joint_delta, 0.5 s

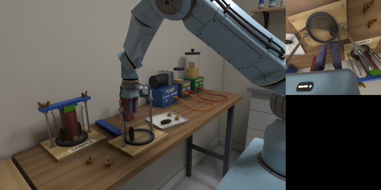R joints -47 46 -53 103 31 67 -46, 553 130 144, -1 9 -100, 0 100 9, 18. Torso joints 584. Base. Camera 32 588 406, 67 -68 -28, -72 -69 -4

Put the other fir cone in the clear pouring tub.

R548410433527476606579518 B500500500
